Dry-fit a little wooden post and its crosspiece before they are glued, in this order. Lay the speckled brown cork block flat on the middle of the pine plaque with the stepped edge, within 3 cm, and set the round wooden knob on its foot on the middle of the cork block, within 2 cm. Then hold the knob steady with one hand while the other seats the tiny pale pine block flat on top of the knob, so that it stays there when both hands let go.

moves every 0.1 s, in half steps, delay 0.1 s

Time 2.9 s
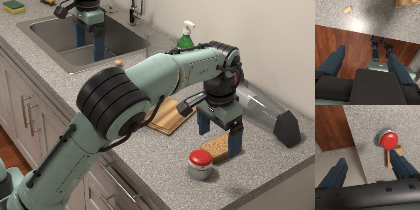C534 R549662456513599510440500580091e494594393 L462642526500600500560500420094e397587488

R528560611506500491500
R529560610506500491500
R528562609506500491500
R528566603506500491500
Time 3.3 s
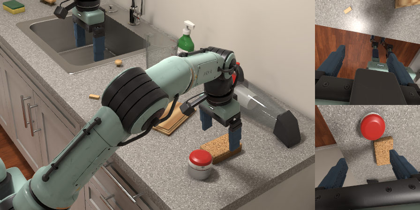C534 R554673476517598513440500580091e501602407 L462642526500600500560500420094e398587488

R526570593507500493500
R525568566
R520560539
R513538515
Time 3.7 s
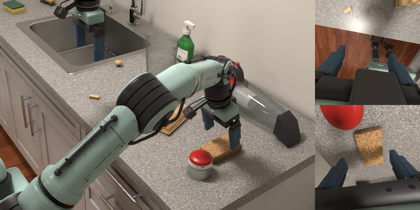C534 R558684489520597516440500580091e505611418 L462642526500600500560500420094e398587488

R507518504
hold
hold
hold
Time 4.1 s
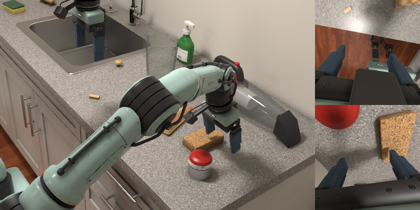C534 R558687489520597516440500580091e506613419 L462642526500600500560500420094e398587488

hold
hold
R483478514
R463460529
R437464550
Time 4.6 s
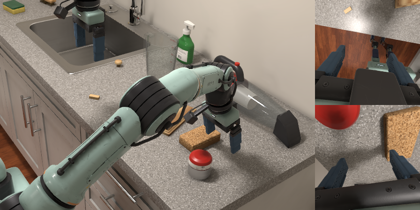C534 R557685490520597516440499580091e505612420 L462642526500600500560500420094e398587488

R424492560
R430524554499498499500
R448540542
R471532521
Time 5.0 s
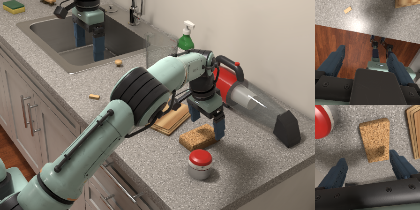C534 R545684500521597516440500580091e500611425 L462642526500600500560500420094e398587488

R487518510
R497504503
hold
hold
